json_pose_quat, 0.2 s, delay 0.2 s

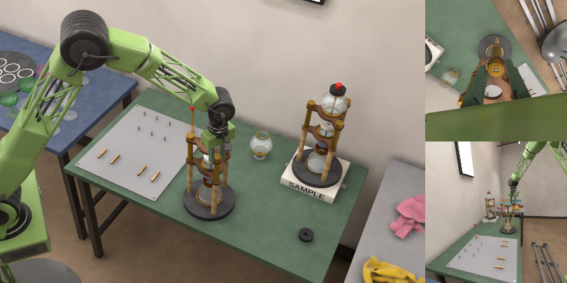R 791 -132 319, 1 -1 -100, -97 -25 -1, 38. Base. Camera 293 -1223 1556, 29 66 -69, 93 -37 4
{"arm": {"position": [0.791, -0.132, 0.319], "rotation": [0.000, 0.792, -0.610, 0.008], "gripper": 0.038}, "base": [0.000, 0.000, 0.000]}

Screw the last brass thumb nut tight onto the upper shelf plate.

{"arm": {"position": [0.791, -0.133, 0.318], "rotation": [0.005, 0.949, -0.314, 0.010]}}
